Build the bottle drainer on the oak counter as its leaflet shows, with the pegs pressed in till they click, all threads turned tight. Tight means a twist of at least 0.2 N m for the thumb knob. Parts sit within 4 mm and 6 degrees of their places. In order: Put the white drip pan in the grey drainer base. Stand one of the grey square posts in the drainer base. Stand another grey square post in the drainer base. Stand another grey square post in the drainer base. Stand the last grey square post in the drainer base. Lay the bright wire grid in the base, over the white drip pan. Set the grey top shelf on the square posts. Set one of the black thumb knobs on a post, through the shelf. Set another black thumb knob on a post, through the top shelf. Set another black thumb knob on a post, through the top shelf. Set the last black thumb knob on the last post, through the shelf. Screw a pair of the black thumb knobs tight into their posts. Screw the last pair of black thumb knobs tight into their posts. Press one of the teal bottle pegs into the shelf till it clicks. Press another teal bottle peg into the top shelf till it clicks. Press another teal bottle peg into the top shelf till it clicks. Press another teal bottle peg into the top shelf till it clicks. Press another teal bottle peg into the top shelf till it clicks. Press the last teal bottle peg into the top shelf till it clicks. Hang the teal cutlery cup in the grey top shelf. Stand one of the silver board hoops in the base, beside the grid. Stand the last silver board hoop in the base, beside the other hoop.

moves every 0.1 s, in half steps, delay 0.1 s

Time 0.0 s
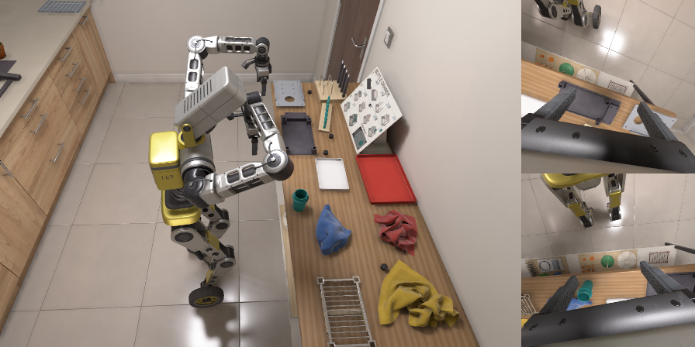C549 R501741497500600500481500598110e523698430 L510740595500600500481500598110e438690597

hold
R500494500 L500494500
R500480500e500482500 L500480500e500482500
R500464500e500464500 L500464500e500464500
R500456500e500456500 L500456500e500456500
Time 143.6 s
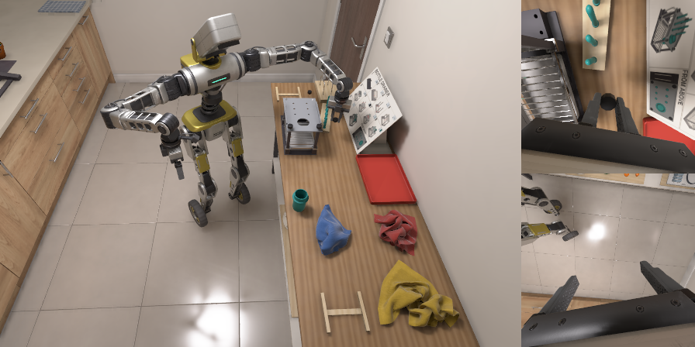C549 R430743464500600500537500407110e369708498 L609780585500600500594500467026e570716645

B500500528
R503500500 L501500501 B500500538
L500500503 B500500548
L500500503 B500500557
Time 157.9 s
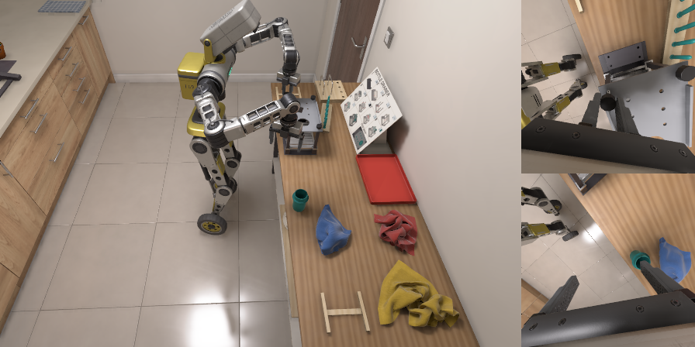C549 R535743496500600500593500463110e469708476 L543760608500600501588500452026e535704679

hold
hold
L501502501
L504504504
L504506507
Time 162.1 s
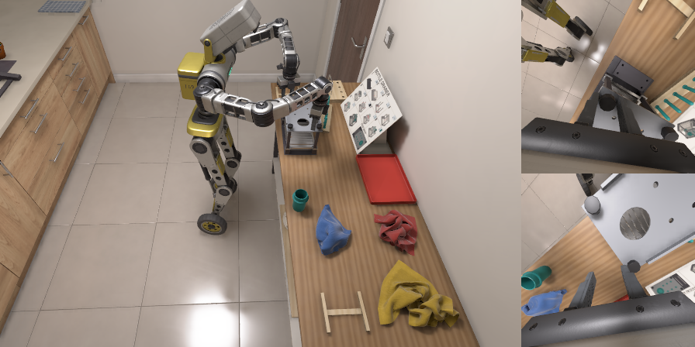C549 R574754545499600500527500596046e511708507 L545765610500600500591500542033e535705681

R538512545500408497500 L500500500500394500500
R519506521501442499500 L500500500500396500500e497488500
R506502506 L500500500500396500500
L499498499500394500500
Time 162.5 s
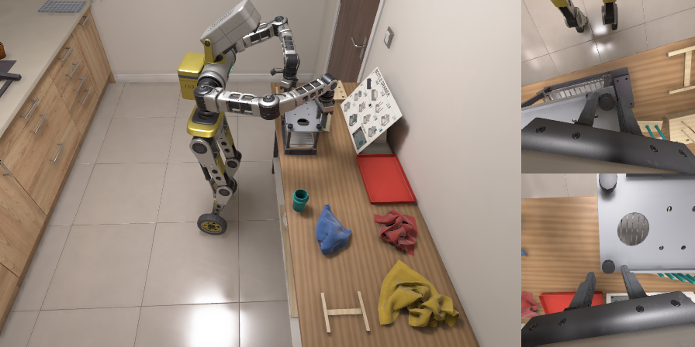C549 R581756553500600500474500597046e518710519 L545765610500600500526500597033e534701681

R501498499499500499500 L499500499500394500500e497486500
L500500500500394500500
R500500500500500500500 L500500500500394500500
L500500500500394500500e496486499
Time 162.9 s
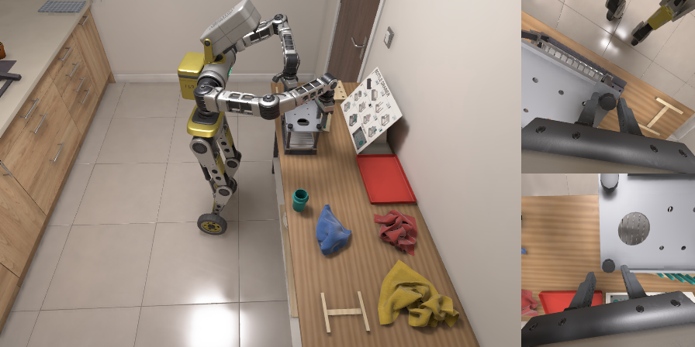C549 R581756553500600500474500597046e518710520 L545765610500600500458500591033e534699680

L501500501500394500500
L500500500500394500500
L500500500500402500500e496482496
L500500500500438500500
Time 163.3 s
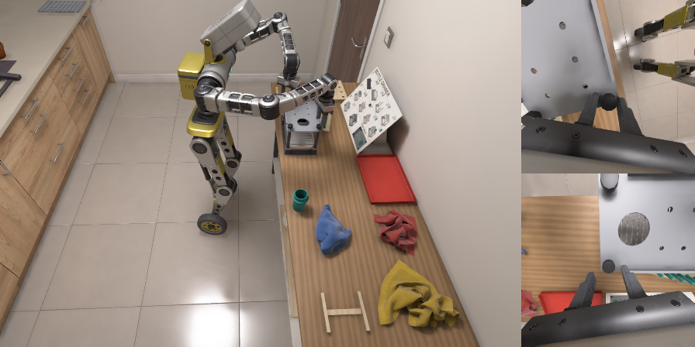C549 R581756553500600500474500597046e518710519 L545765610499600500404499527033e533696679

L500500500
hold
hold
R500520500500500500491
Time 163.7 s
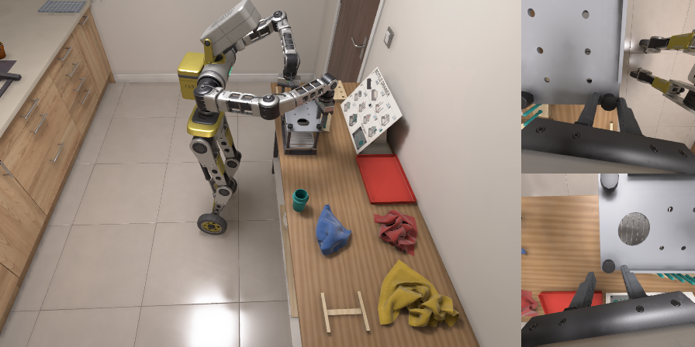C549 R581756553500600500474500597046e518710519 L545765610499600500402499518033e532695679

R499540501
R499544501
R500534500
R500520500
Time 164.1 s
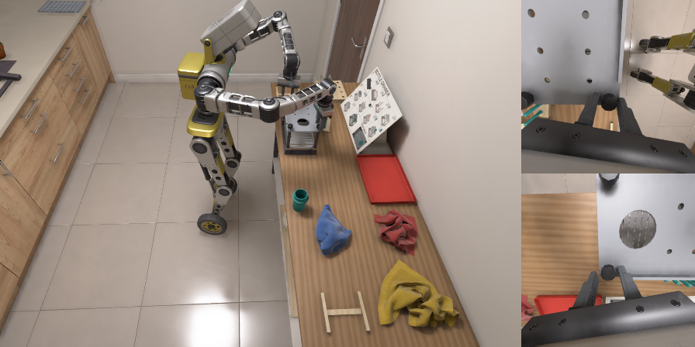C549 R581763553500600500474500597037e518713519 L545765610499600500402499518033e532695679

hold
hold
R500500500500500500463 L500500500501500499467
hold
hold
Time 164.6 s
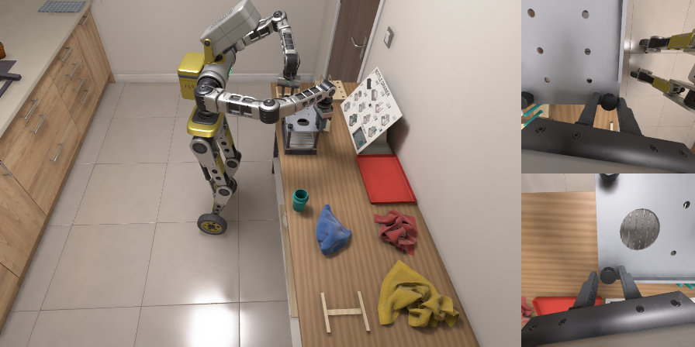C549 R581765553500600500474500597026e518714518 L545765610500600500402500518026e533695679

hold
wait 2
R500500500500546500500 L500500500500544500500
R500500500500590500500e501494501 L500500500500590500500
R500500500500608500500 L500500500499610501500
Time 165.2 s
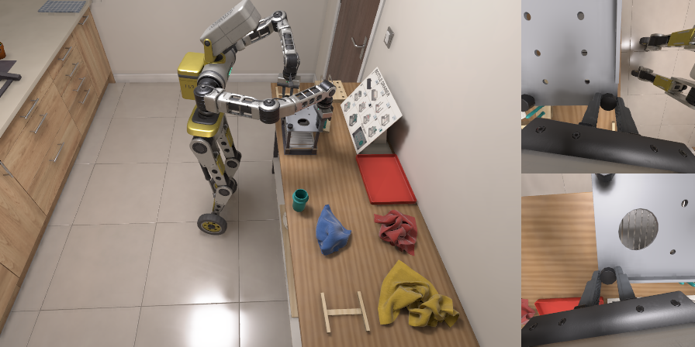C549 R581765553500600500487500599026e518714518 L545765610500600500405500530026e533695679

R500500500500610500500 L500500500500610500500
R500500500500610500500 L500500500500610500500
R500500500499610499500 L500500500500612500500e501512501
R500500500499610499500 L500500500500612500500
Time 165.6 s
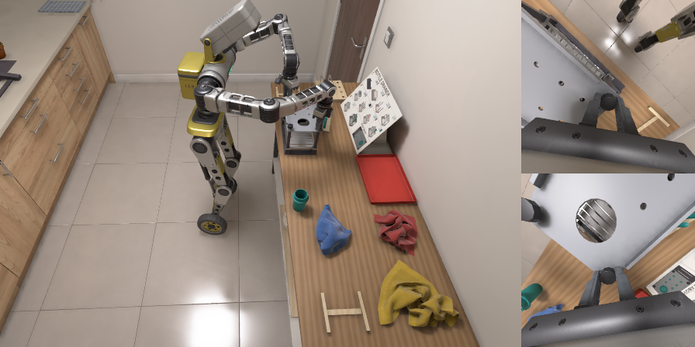C549 R581765553500600500570500571026e518713518 L545765610500600500466500594026e534700681

R500500500500610500500e499490501 L500500500500610500500
R500500500500612500500 L500500500501610501500
R500500500500612500500 L499500501501610499500e503508500
R500500500499610499500 L501500501501612499500
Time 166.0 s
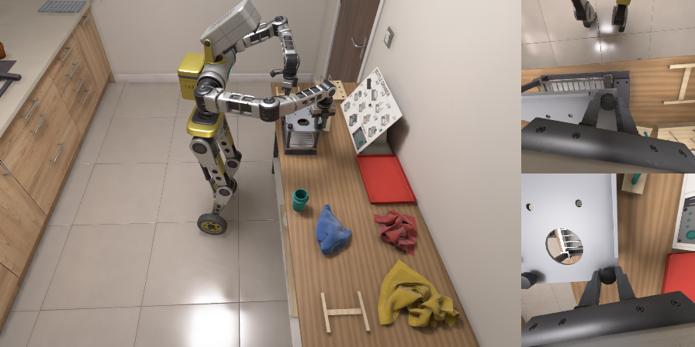C549 R581765553500600500600500508026e518712519 L545765610500600500536501593026e534703681

R500500500499610499500 L501500501501612499500
R500500500500610500500 L501500501500610500500e501508499
R501500499500610500500 L501500501501610499500
R500500500499610499500 L500500500501610499500
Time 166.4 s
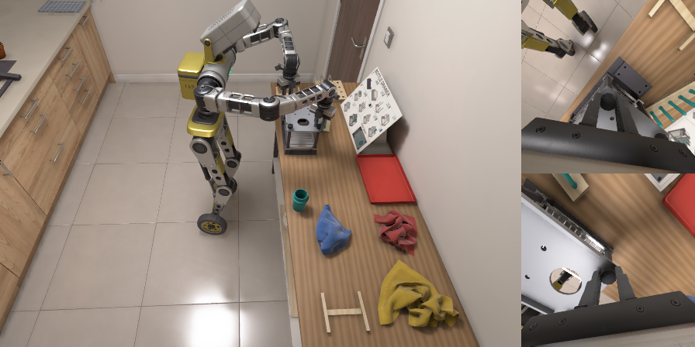C549 R581765553500600500567500425026e518711519 L545765610499600499596501528026e535705681

R500500500499610499500 L500500500501612499500
R499500499499610499500 L501500501500612500500e501506499
R499500499500612500500 L501500501500610500500
R500500500500612500500 L500500500500610500500
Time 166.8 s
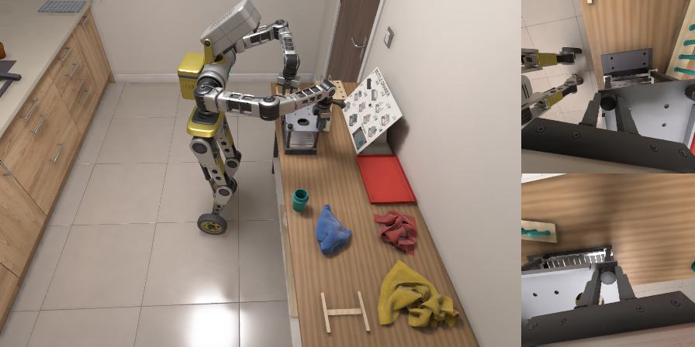C549 R581765554500600500502500400026e518711519 L545765610499600500590500457026e535707681

R500500500497610500500 L500500500500610500500e501506499
R500500500497610500500 L500500500500612500500
R499500499500610500500 L500500500500612500500
R500500500500610500500 L500500500500610500500e501506499
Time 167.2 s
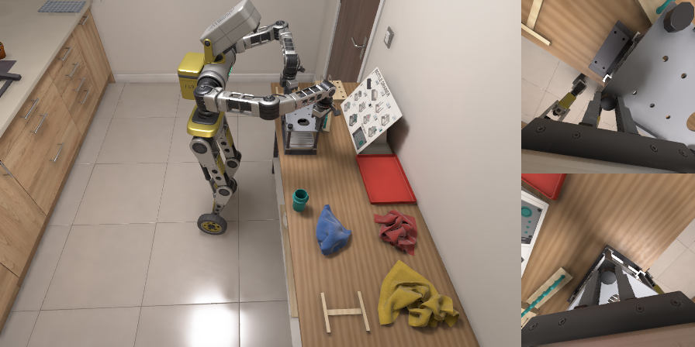C549 R581765553500600500428500431026e518710519 L545765610500600500531500405026e535709682

R500500500500610500500 L500500500500610500500
R500500500500610500500 L500500500500612500500
R500500500500610500500 L500500500500612500500e501508499
R500500500500610500500 L501500501500610500500
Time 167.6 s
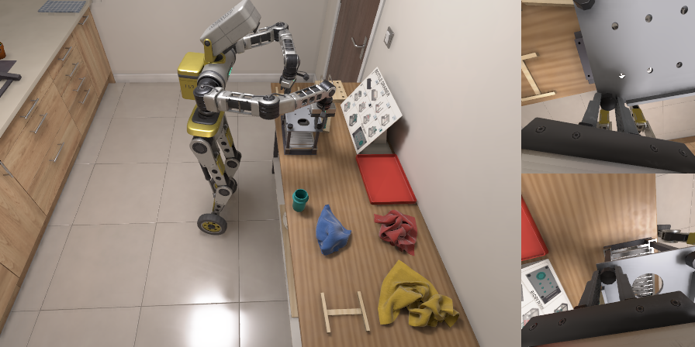C549 R581765553500600500401500515026e518709519 L545766610500600500442500418026e536711682

R500500500500604500510 L501500501500602500510
R500500500500566500508 L501500501501566499508
R500500500500524500500 L500500500e500496500
Le500492497
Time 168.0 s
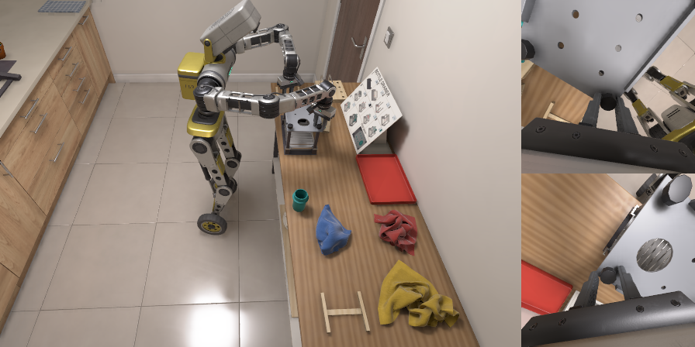C549 R581765553500600500426500567034e518709519 L545766610499600500407499463026e536713682

hold
L500500500500500500500
R500500500500492500500 L500500500500494500500
R500500500500456500500 L500500500500456500500
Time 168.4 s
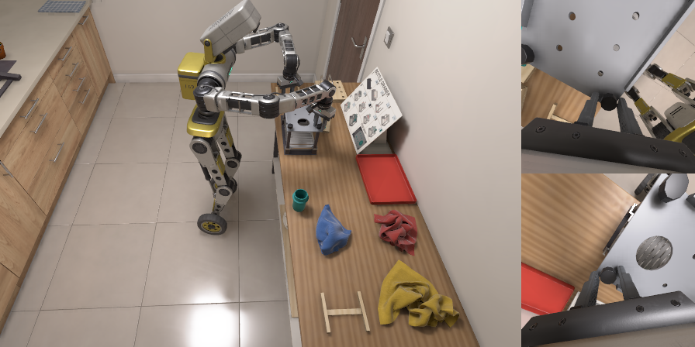C549 R581765553500600500426500568034e518709519 L545766610500600500406500465034e536712682

R500500500499418501500 L500500500500416500500
R500500500499398501500 L500500500500398500500e499490501
R499500501500394500500 L500500500500394500500
R500502500500394500500 L500500500500394500500
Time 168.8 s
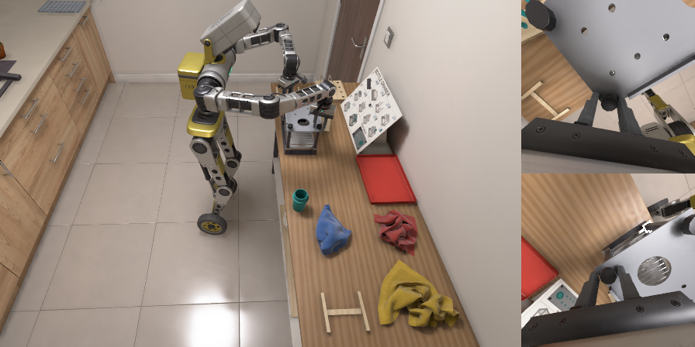C549 R581765553500600500401500514034e518709519 L545765610500600500443500418034e536710682

R501502499500394500500 L500500500500394500500e499490499
R501500501501394501500 L500500500500394500500
R500498500501394501500 L500498500500394500500
R500500500500394500500 L500500500500394500500
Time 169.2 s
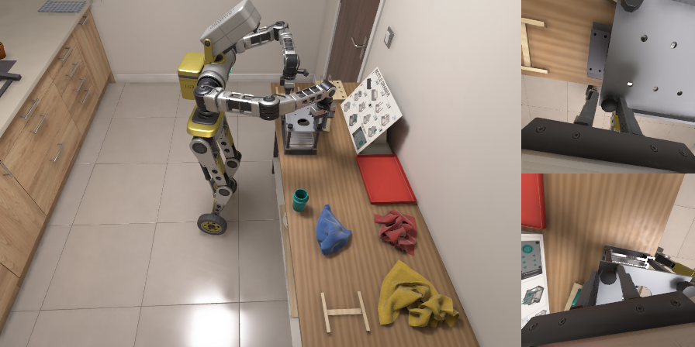C549 R581765553500600500420500440034e518711519 L545765610500600500518500402034e535709682

R500500500500394500500 L500500500500394500500e499488499
R500500500500392500500 L500500500500394500500
R500500500500392500500 L500500500501394501500
R500500500500394500500 L499502501501394501500e499490499
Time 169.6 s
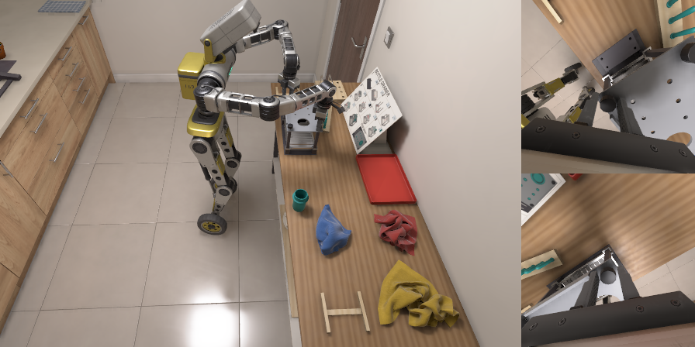C549 R581765553500600500477500403034e518711519 L545765610500600500576500436034e535707682

R500500500500394500500 L500500500500394500500
R500500500500394500500 L500498500500394500500
R500500500500394500500 L500500500500394500500
R500500500500394500500 L500500500500394500500e497486500
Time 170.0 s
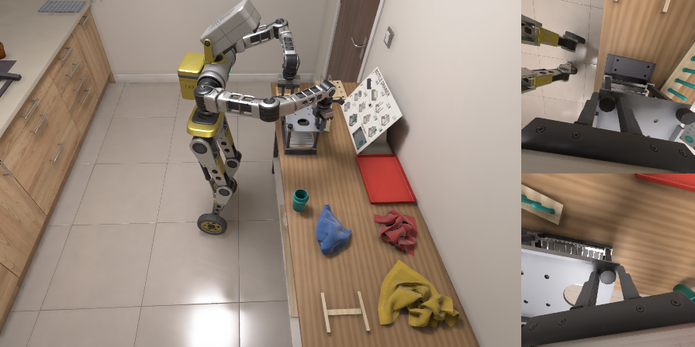C549 R581765553500600500553500415034e518712518 L545765610500600500600500509034e535706681

R500500500500394500500 L500500500500394500500
R500500500500394500500 L500500500500394500500
R500500500499394501500 L500500500500392500500e499488496
R500500500499394501500 L500500500500392500500
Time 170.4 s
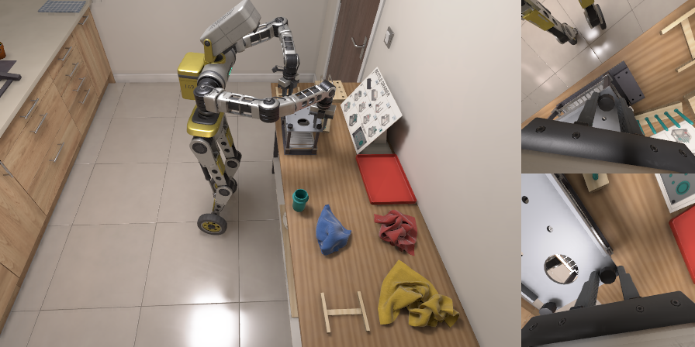C549 R581765553500600500599500487034e518713518 L545766610500600500556500583034e534703681

R499500501501394501500 L500500500500394500500
R500502500501394501500 L500500500500394500500e497486497
R500500500500394500500 L500500500500394500500
R500500500500394500500 L500500500500394500500
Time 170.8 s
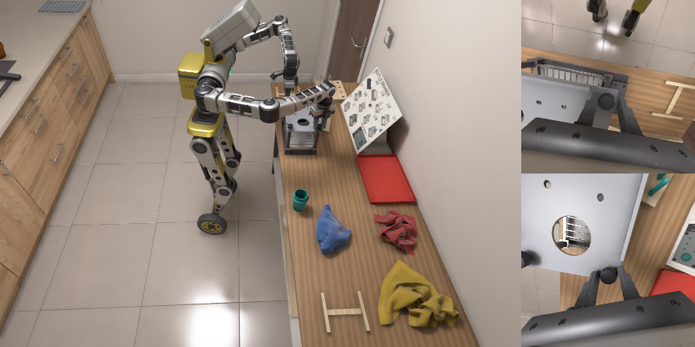C549 R581765553500600500585500553034e518713518 L545766610500600500490500600034e534701681

R500500500500400500500 L500500500500402500500e497486497
R500500500500436500500 L500500500500438500500
hold
L500500500500496500500
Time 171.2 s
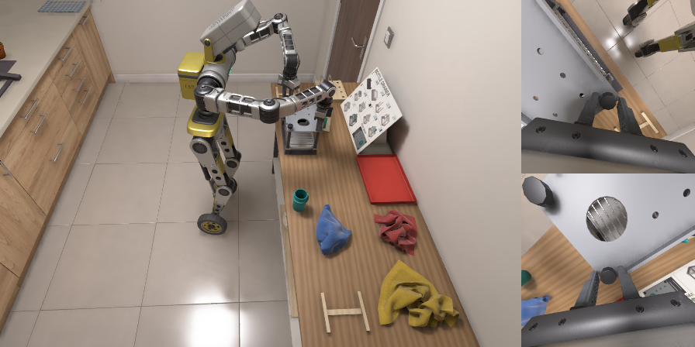C549 R581765553500600500533500594034e518714518 L545766610500600500431500572034e533698680

R500500500500500500466 L500500500500500500466
hold
hold
hold
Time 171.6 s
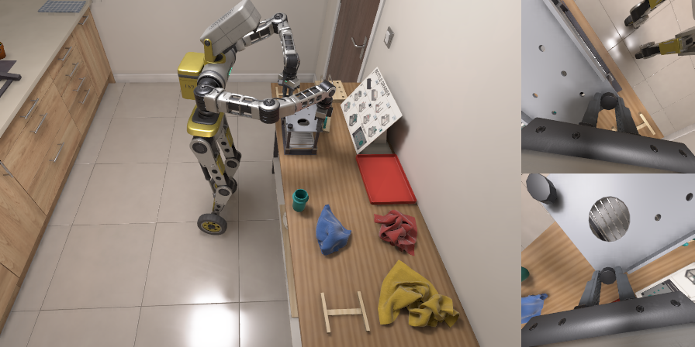C549 R581765553500600500533500594026e518714518 L545766610500600500431500572026e533698680

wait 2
R500500500500544500500 L500500500500544500500
R500500500500588500500 L500500500500588500500
R500500500500606500500 L500500500500604500500e501510504
R500500500500606500500 L500500500500606500500
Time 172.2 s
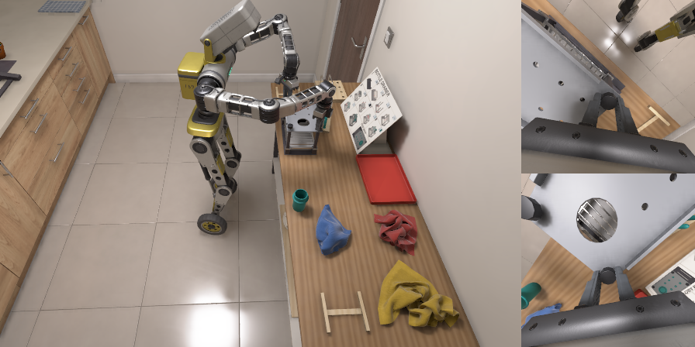C549 R581765553500600500561500580026e518714518 L545766610500600500456500590026e534700680

R500500500500606500500e499488501 L500500500500608500500
R500500500500606500500 L500500500500606500500
R500500500499606499500 L499500501501606501500e503508500
R500500500499606499500 L499500501501606501500
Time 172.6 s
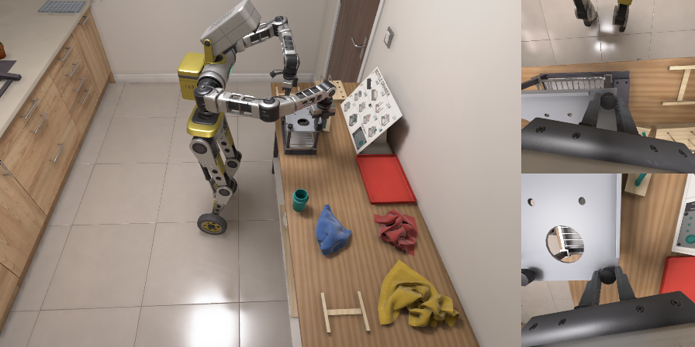C549 R581765553500600500599500513026e518712518 L545766610500600499533500594026e534703681

R500500500500606500500 L500500500500608500500
R500500500500606500500 L501500501500608500500
R500500500500606500500 L501500501500606500500e501506499
R500500500499608499500 L500500500501606499500
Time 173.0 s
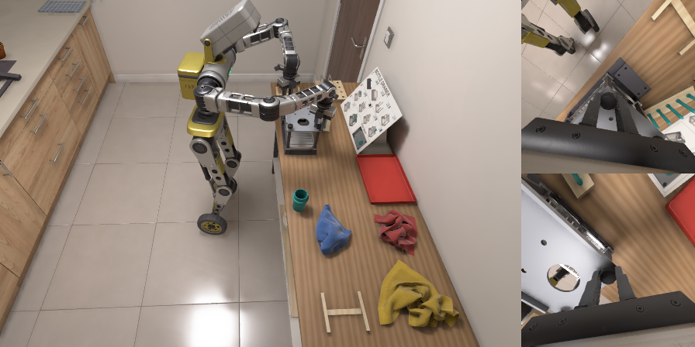C549 R581765553500600500579500439026e518711519 L545766610499600500590501543026e535705681

R500500500499608499500 L500500500501606499500
R500500500500606500500 L501500501500606500500e501510501
R500500500500606500500 L501500501500606500500
R500500500499606499500 L500500500499608499500
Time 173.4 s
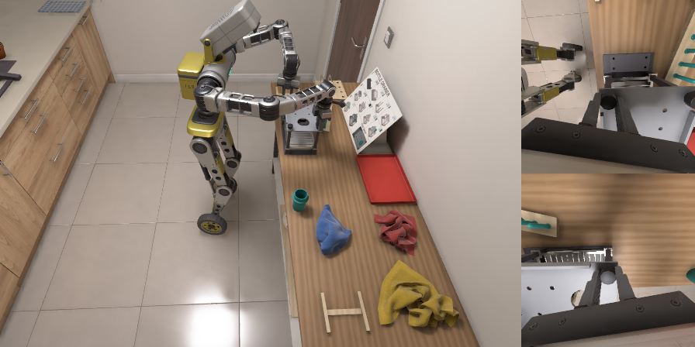C549 R581765553500600500513500401026e518711519 L545766610499600500594501466026e535707681

R500500500499606499500 L500500500499608499500e500506503
R500500500500606500500 L501500501500606500500
R500500500500606500500 L501500501500606500500
R500500500499606501500 L501500501500606500500e500502500
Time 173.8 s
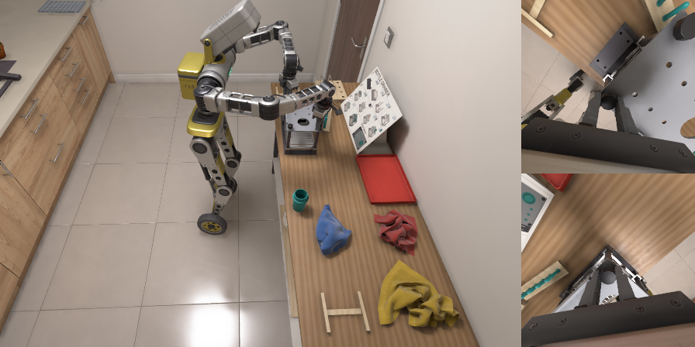C549 R581765553500600500431501427026e518710518 L545766610500600500533500406026e535710682

R500500500499606501500 L501500499501606499500
R499500499500608500500 L501500499501608499500
R499500499500608500500 L501500499501608499500
R500500500500606500500 L501500501500606500500e500504503
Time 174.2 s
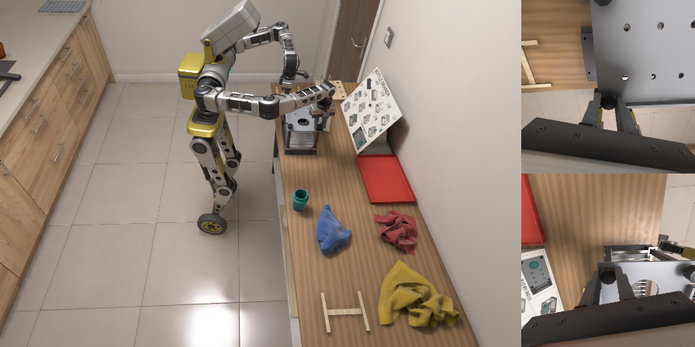C549 R581765553501600500400501498026e518709518 L545766610500600500456500410026e536711682

R500500500499606501500 L501500501500606500500
R500500500500600500510 L501500501500600500510
R500500500500562500508 L500500500501564499508
R500500500500522500500
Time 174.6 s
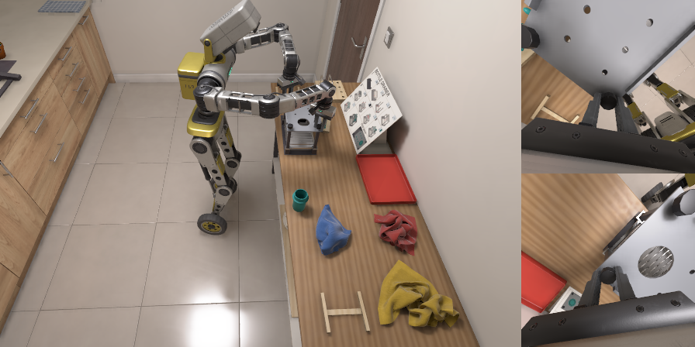C549 R581765553500600500424500565035e518708519 L545766610499600500407499463036e536712682

R500500500
R500500500500494500500 L500500500500492500500
R500500500500456500500 L500500500500456500500
R500500500499416501500 L500500500500418500500e499490501
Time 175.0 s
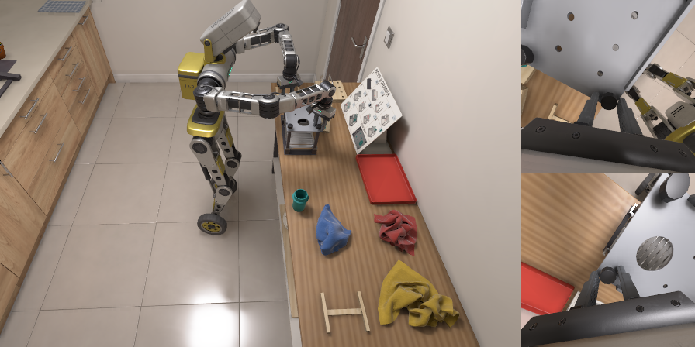C549 R581765553500600500423500564034e518709519 L545766610500600500408500461034e536712682

R499500499500398503500 L500500500500398500500
R500500500501394501500 L500500500500394500500
R500500500500394500500 L500500500500394500500e499492501
R500500500500394500500 L500500500500394500500
